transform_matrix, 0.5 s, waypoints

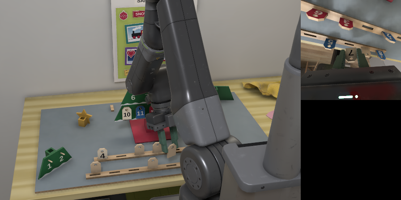R 370 19 76, -33 -12 -94, 39 -92 -1, 30. Base. Camera -545 274 838, 83 -17 -53, -19 -98 1
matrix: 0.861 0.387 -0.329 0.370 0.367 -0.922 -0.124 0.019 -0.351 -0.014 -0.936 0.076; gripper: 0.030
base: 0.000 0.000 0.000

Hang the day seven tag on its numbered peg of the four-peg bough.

matrix: 0.277 0.952 -0.134 0.402 0.898 -0.306 -0.317 0.028 -0.343 -0.032 -0.939 0.116; gripper: 0.000
